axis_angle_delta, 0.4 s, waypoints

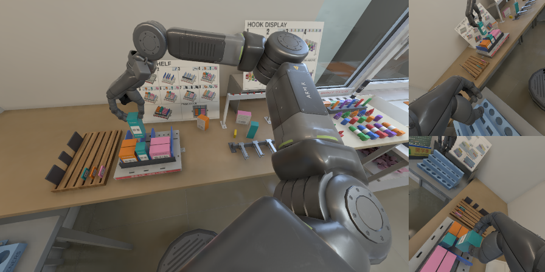R 484 -67 229, 0 1 -100, 44 90 1, 26, tips 15 26 124, 24 67 125, 6 67 125, -10 42 56, -22 42 51. L 305 400 207, 0 -1 -100, -70 71 0, 16, tips 14 -31 124, 24 -62 125, 6 -62 125, -10 -40 66, -22 -39 60. Base. Head -36 45. Camera 86 -46 509, 53 -42 -74, -58 -81 4

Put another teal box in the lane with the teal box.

right position: 0.1 0.0 -5.0; rotation: -0.12 0.58 0.81 2.4; gripper: 1.1; thumb: 0.1 1.4 -0.3; index: -0.1 -0.7 -0.1; middle: -0.1 -0.6 -0.2; ring: 0.0 0.0 0.0; little: 0.0 0.0 0.0
left position: 0.0 0.0 0.0; gripper: 1.6; thumb: 0.0 0.0 0.0; middle: 0.0 0.0 0.0; ring: 0.0 0.0 -0.1; little: 0.0 0.0 0.0
base: 0.0 0.0 0.0
